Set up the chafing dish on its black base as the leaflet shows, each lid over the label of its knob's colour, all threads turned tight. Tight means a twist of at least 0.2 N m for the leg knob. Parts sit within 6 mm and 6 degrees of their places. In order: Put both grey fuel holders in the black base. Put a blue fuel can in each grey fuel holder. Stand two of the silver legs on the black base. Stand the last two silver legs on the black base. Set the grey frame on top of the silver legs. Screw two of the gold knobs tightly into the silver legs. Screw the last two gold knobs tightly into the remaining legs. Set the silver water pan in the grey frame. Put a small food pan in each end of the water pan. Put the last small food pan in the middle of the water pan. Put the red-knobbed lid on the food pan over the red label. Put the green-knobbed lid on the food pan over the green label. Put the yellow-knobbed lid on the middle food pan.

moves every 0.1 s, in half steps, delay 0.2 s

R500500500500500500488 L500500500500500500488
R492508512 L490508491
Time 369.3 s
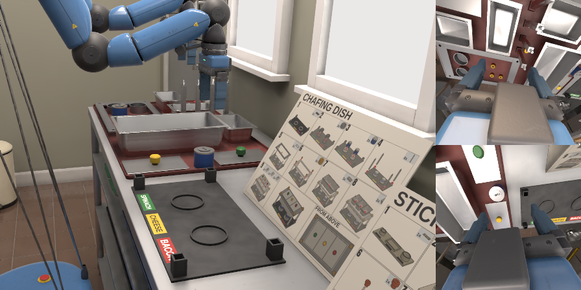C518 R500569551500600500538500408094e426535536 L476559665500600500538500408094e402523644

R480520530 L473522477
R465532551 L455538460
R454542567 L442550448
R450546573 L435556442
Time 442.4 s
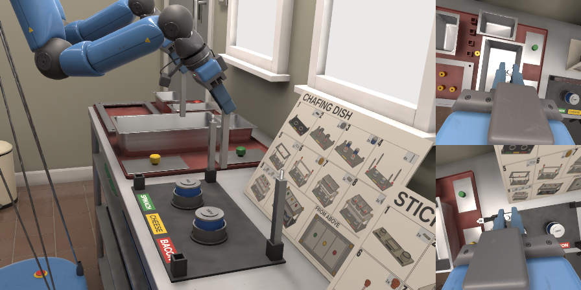C518 R510562511553583518533500406015e407539523 L479556601553583519533500406015e378534618

B480470500
B478467500
B476465500
B475463500
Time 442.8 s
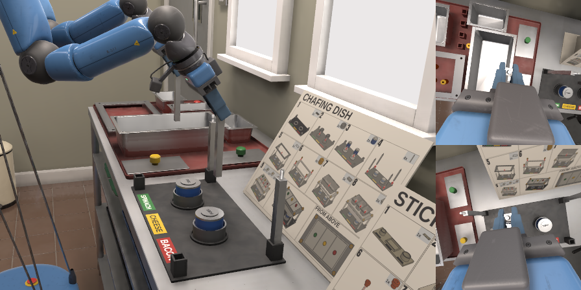C518 R507562497553583518533500406015e403539509 L475555586553582519533500406015e375534604

B474462500
B474461500
B474461500
B474461500
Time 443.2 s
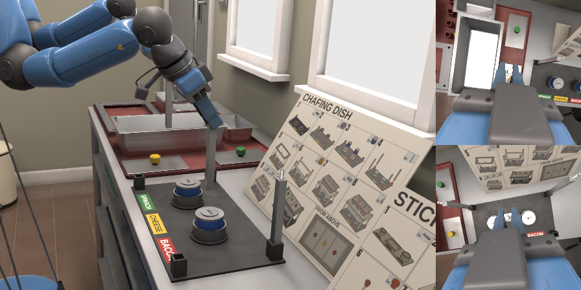C518 R502562478553583518533500406015e399539490 L470555567553582519533500406015e370534585

B475462501
B475463501
B476465500
B478467499
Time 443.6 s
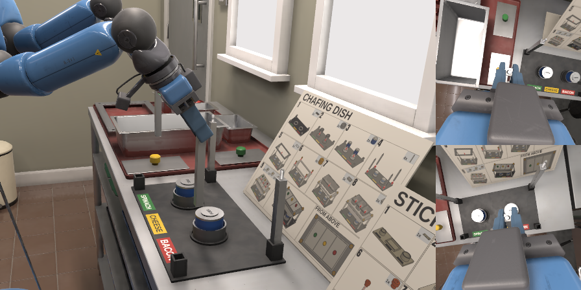C518 R497562457553583519533500406015e394539470 L465555547553582519534500406015e365534565

B480470500
B482473500
B485477500
B487481500
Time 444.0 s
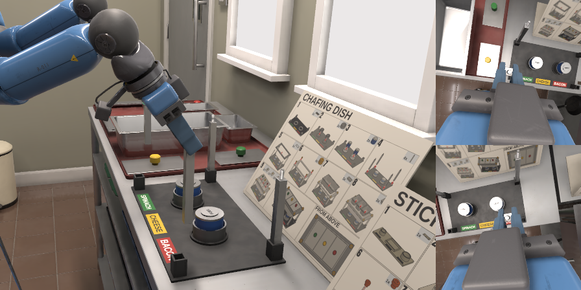C518 R493562440553583519533500406015e389539453 L461555530553582519534500406015e361534548

B490485500
B492489500
B496493500
hold
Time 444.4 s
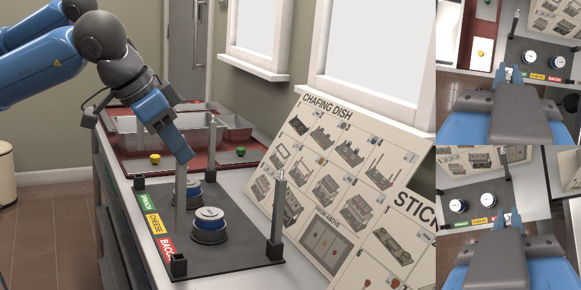C518 R490562429553583519533500406015e387539441 L458555519553582519534500406015e358534536

hold
hold
hold
L497498499
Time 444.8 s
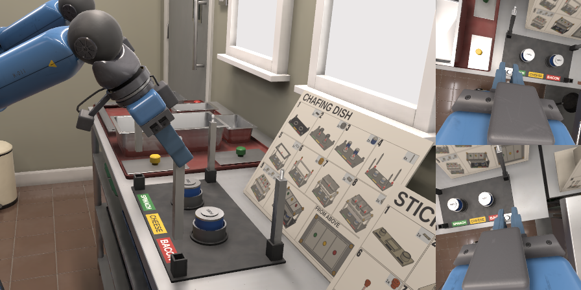C518 R490562428553583519533500406015e386539441 L458555517553582519533500406015e358534536

hold
hold
hold
hold
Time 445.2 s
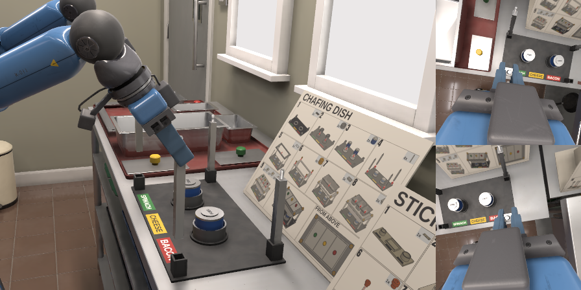C518 R490562428553583519533500406015e387539441 L458555518553582519533500406015e358535536

R501500502 L501502502
R501510502 L500522500
R501520502 L500540500
R498526501 L498542501
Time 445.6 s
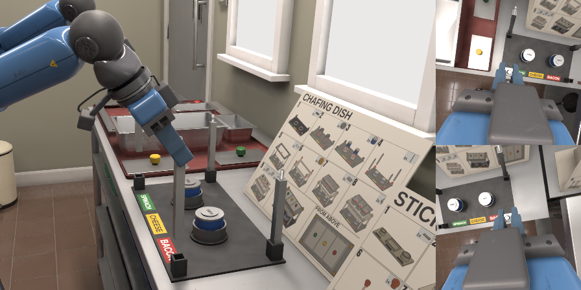C518 R490562428553583519533500406015e386539441 L458556518553582519533500406015e358535536

R498526501 L500534500
R498520501 L500530500
R498510501 L498528501499500503500
R500504500 L498520501
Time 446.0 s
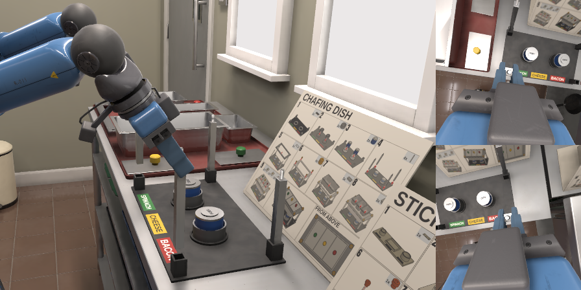C518 R490568428553583519533500406015e385539441 L459565518553582519534500406015e355536537

L500512500
hold
R497498499 L497500499
hold
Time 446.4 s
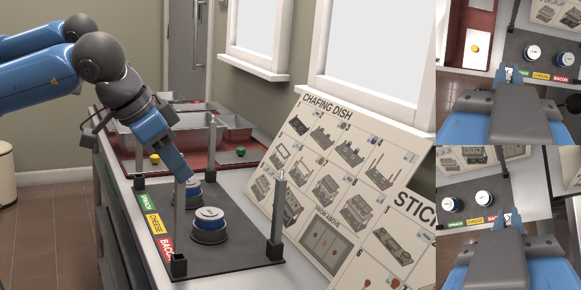C518 R490569428553583519533500406015e385539441 L459569518552583519534500406015e355536537

hold
R501504502 L499504503
R503512501 L499512503
R502512499 L499514503
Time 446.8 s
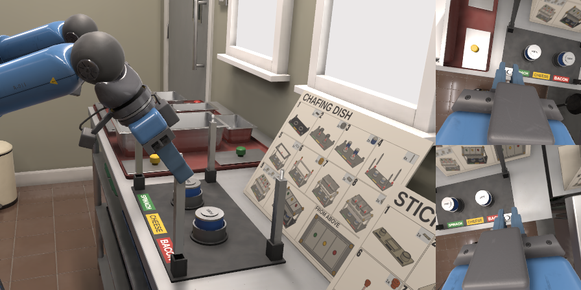C518 R490570428553583519533500406015e385539441 L458570518552583519534500406015e355536537

R500508500 L500510500
R498508501 L500506500
R498508501 L498506501
L498504501
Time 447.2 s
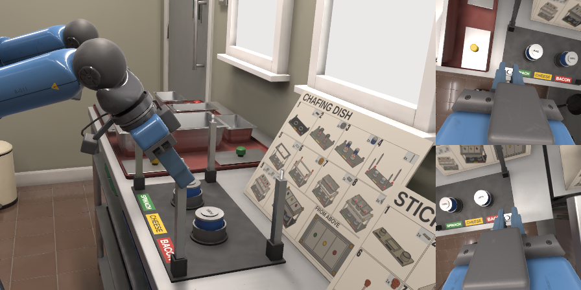C518 R491572428553583519533500406015e385540441 L458572518552583519534500406015e355536537

R500502500
hold
hold
R499510498 L500512500
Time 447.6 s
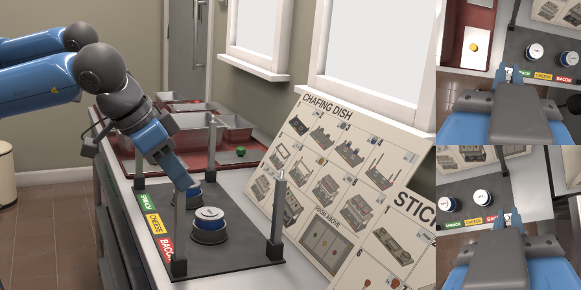C518 R490574428553583519533500406015e384540441 L458573518552583519534500406015e354536537

R497522499 L500524500
R498528501 L498528501
R500526500 L498524501
R500520500 L500520500
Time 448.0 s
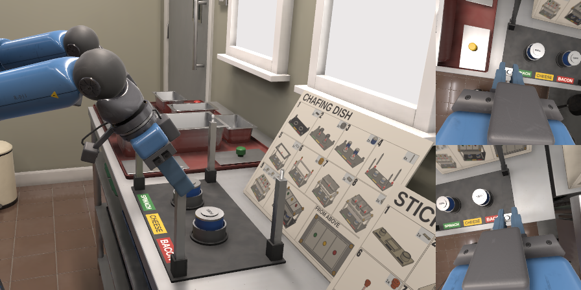C518 R490577428553583519533500406015e384540442 L458577518552583519534500406015e354536537

R499512498500500500519 L500514500500500500519
R497506499
L500502500
R500502500
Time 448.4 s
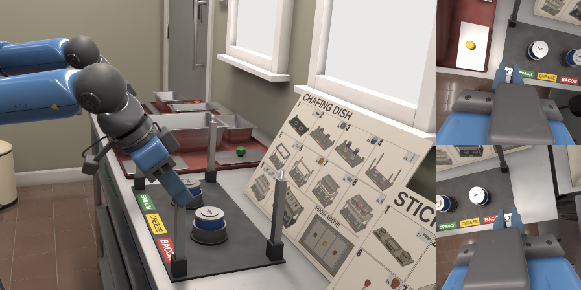C518 R491581428553583519533500406015e383540442 L458581518553583519533500406015e354537538

hold
hold
R498496501 L498496501
R496476500 L495478498
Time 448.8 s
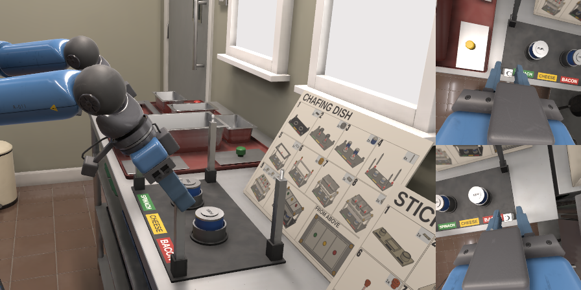C518 R490581428553583519533500406034e383540442 L458581518552583519533500406034e354537537

R491454499500500500512 L492456497500500500512
R489442500 L488444498
R487442505500498500500 L487444505502502499500
R476458536496488502500 L477468529503512503500
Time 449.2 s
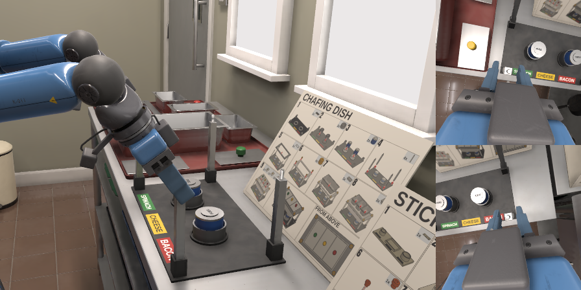C518 R489574428553583519533500406034e383540442 L457575518553583519533500406046e353537537

R464478569491476504500 L468494554504524509500
R458488587489470505500 L462506570505528511500
R455488590488470507500 L460510575505528513500
R455490586488472507500 L462520570505528513500
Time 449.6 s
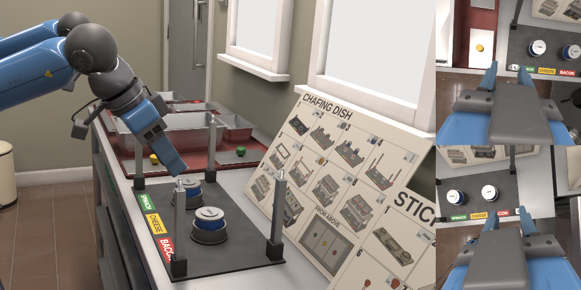C518 R484567435550584520542497409046e381541444 L453569523552584515524503403046e349539541

R459492580491474504500 L466528559506526510500
R470494562493478503500 L474528543505520507500
R478496541495484504500 L485524526502514506500
R489496522499492503500 L495514513502508504500
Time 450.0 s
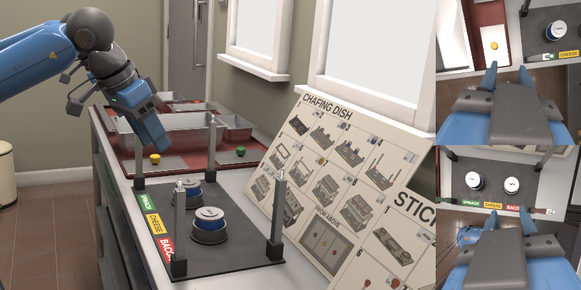C518 R475565455542588523560491421046e376542449 L444573539546588508503508400046e341542548

hold
L500500500
hold
hold
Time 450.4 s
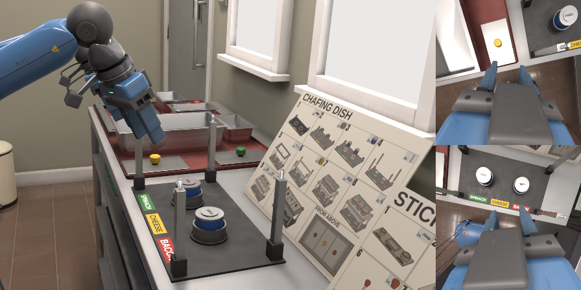C518 R472564461539589524566491425046e375543450 L443577542545589506495509401046e339542549

hold
B500503500
B502510500
B505521500
B507532500
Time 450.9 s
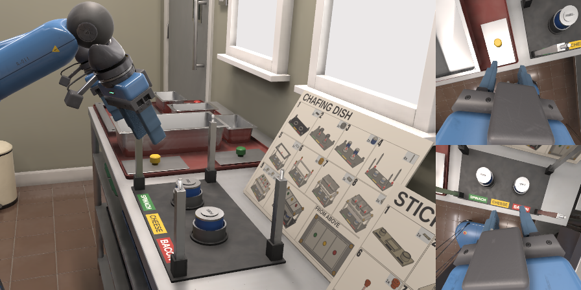C518 R472564461539589524566491425046e375543451 L442577543545589506496509401046e339542551

B509542500
B511550500
B513556501
B513560501
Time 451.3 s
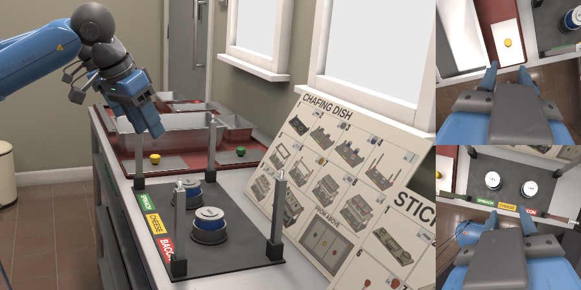C518 R470564476539589524566491425046e373543469 L440577558545589507496509401046e337542568

B514562500
B514562500
B514562500
B513559500
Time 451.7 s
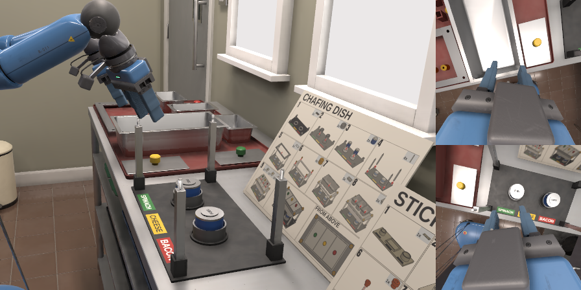C518 R466564504539589524566491426046e369543497 L437577586545589506496509400046e333542596

B512554500
B510547501
B508539501
B506530500
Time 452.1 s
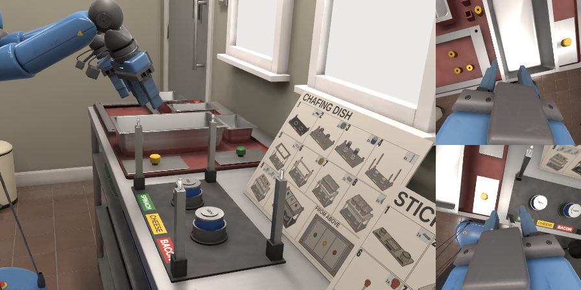C518 R463564531539589523566491426046e366543522 L433577613545589506496509400046e329542621

B504519500
B502508500
hold
hold
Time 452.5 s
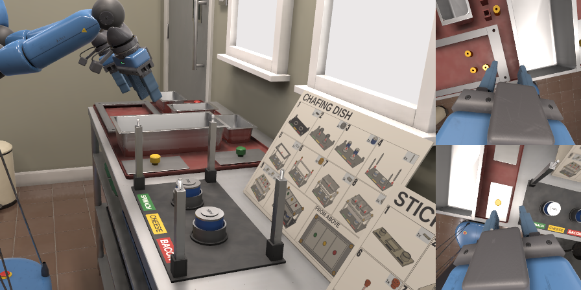C518 R461564543539589523566491426046e364543531 L431577625545589506496509400046e328542630

hold
hold
hold
R486508529496492502500 L488506522501508502500 B500500500
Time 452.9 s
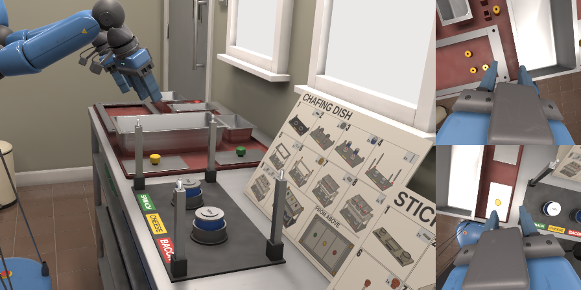C518 R461564541539589524566491426046e365543531 L432577623545589507496509401046e328542630

R474520552493482503500 L477512540503516507500
R463528572491474504500 L468518554505524511500
R455532584489470505500 L462522565505530511500
R449534592487470505500 L457526574506532510500
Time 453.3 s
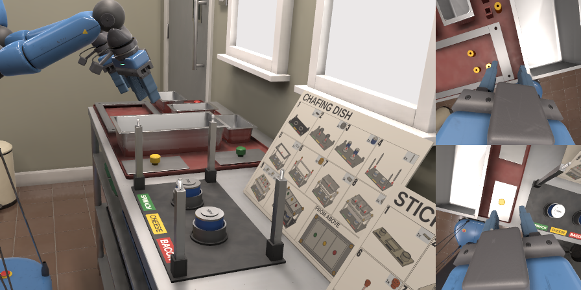C518 R458567549535590524573489432046e362543533 L428578629542591504487510401046e325543632

R450536594488468507500 L458524576507530512500
R452536593488468507500 L458526576505530513500
R454536593489468505500 L459526573505532513500
R453536591490468506500 L459524573507532512500
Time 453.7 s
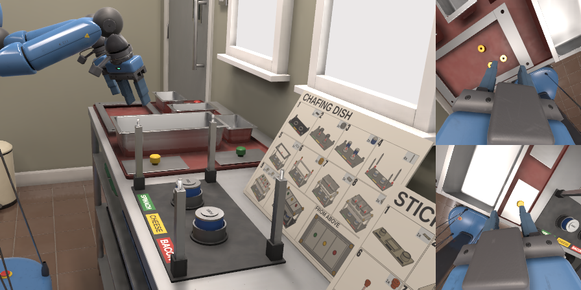C518 R448574567527594523586488450046e359544535 L420583643535594500466512407046e322544634

R453534591488468507500 L459524573508532514500
R453534591488468507500 L457524574508532514500
R451534592490468506500 L457524574507530512500
R451534592489468505500 L458524576507530512500
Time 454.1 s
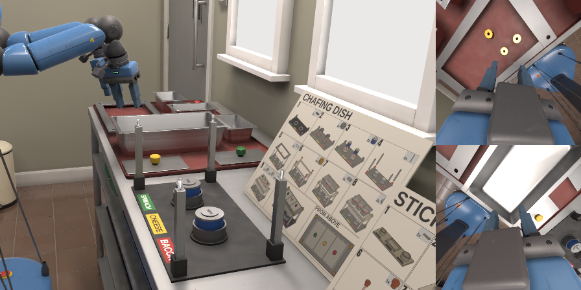C518 R436583590516597518597488477046e360543541 L410590662524597496441511420046e321544638

R453534591489468505500 L458524576507532512500
R453534591488468507500 L458524576505532513500
R453534591488470507500 L458522576505532513500
R455534590490468506500 L458522576507532512500
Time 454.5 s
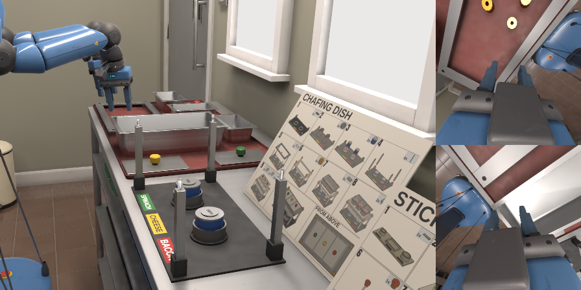C518 R426591610508599512600491502046e364541550 L400595678514599496423508437046e324543642

R454534588490468506500 L459524573507530512500
R459534580489472505500 L464526565507528512500
R465534567491476504500 L472526553506524510500
R477534540495486504500 L482528529
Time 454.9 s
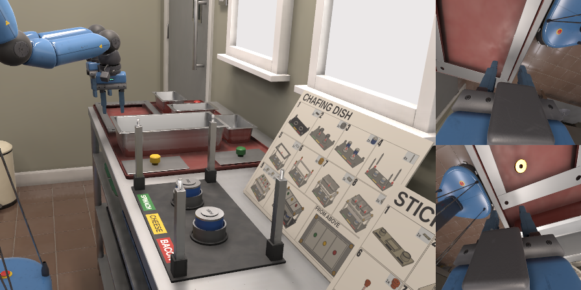C518 R416599630502600503597497526046e368535565 L391601695504600498410502457046e326542647

R493532514 L491528510
R498520501 L498518501
R499506498502500499500
hold
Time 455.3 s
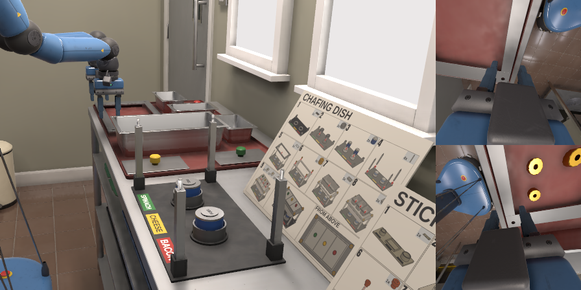C518 R412606638500600499594500535046e370532571 L388606701500600499406500465046e327541649

L502498499500502500500
L500500500
L500500500500500500500
hold
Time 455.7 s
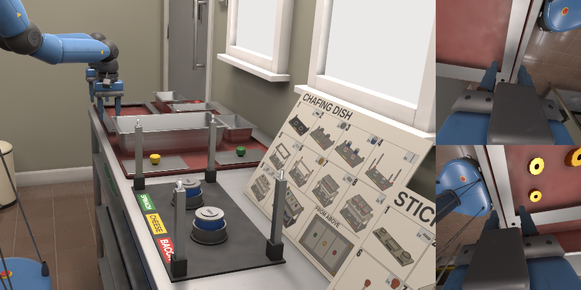C518 R412607637500600500594500535046e370532571 L388607700500600500406500465046e327541649

hold
hold
R502500499
hold
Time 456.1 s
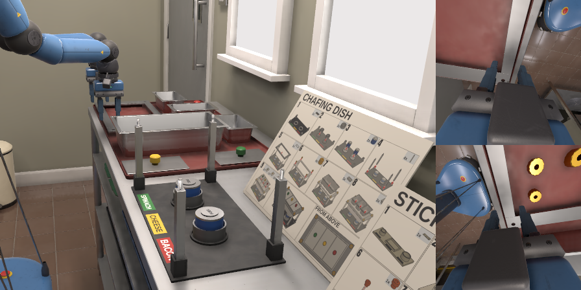C518 R412607637500600500594500535046e370532571 L388607700500600500406500465046e327541649

hold
hold
R498516501 L499516503
R499532503 L499530503
R499536503 L499534503
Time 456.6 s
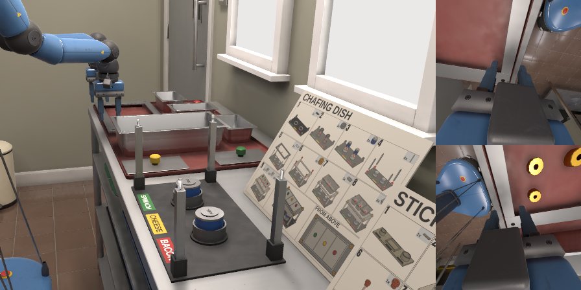C518 R412607638500600500594500535046e370531572 L388608701500600500406500465046e328541649

R501530502 L501530502
R500518500 L500518500
hold
hold
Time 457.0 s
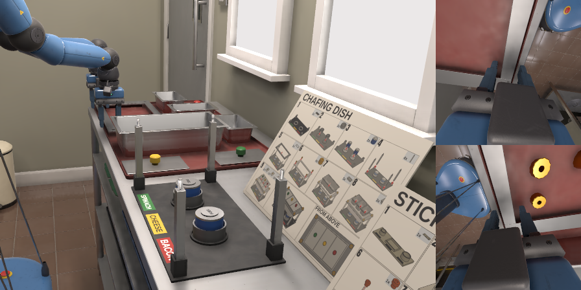C518 R412614638500600500594500535046e372530574 L388614701500600500406500465046e328541650

R499498498500498500469 L499498498500500500469
hold
hold
hold
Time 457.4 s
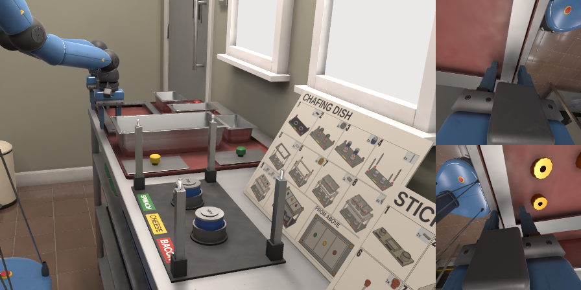C518 R412615638500600500594500535046e372530574 L388615701500600500406500465046e328541650

hold
hold
hold
hold
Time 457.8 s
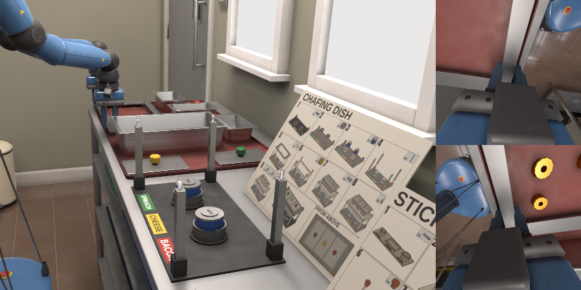C518 R412615638500600500594500535027e372530574 L388615701500600500406500465027e328541650

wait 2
R500474500 L498474501
R500448500 L500446500
R502424499 L502424499
R504416490 L505416491
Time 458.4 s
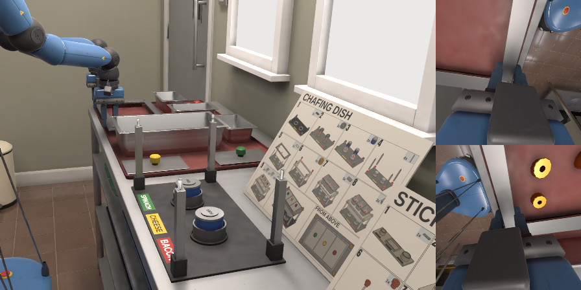C518 R412611638499600500593501536027e371530573 L388611701499600499406499465027e328541650

R521424467 L521424467
R538440441 L539442443
R551456425 L553458424
R558466415502502499500 L559466417
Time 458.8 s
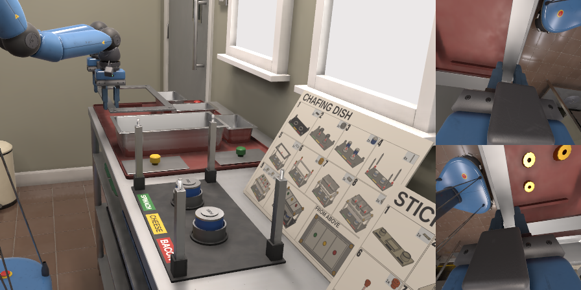C518 R415595633500600500594501535027e370533568 L391595696499600499406499465027e328541648

R559472413 L562470414
R559470413 L562470414
R557470414499502498500 L560470415
R557470414 L558470415
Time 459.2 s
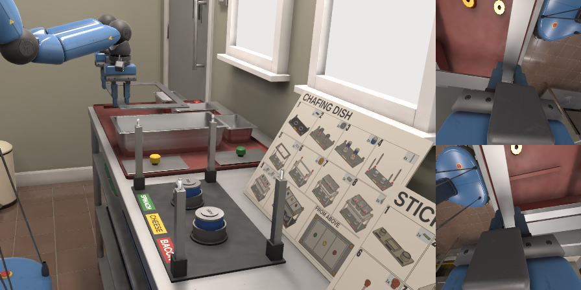C518 R428588615499600501594501535027e371536559 L404588678498600500406498465027e332541645

R557470414 L560472415
R559470413 L562470414
R559470413 L562470414
R559470413 L560470415501502497500
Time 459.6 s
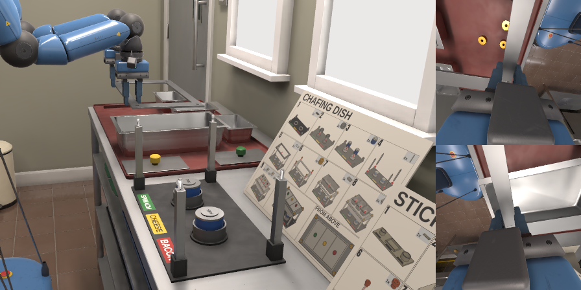C518 R442581593499600501594500535027e376537551 L419581657498600499406498465027e343538640

R559470413 L560470415
R557468414 L560470415
R557468414 L560470415500502496500
R557470414 L560470415
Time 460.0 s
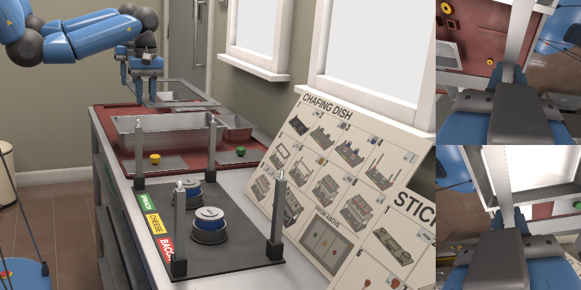C518 R454576577499600501594501535027e381536547 L430576640498600500406498465027e351534636

R557470414499502498500 L560468415
R559468413 L560468415
R559468413 L560470415
R554472417 L558472420
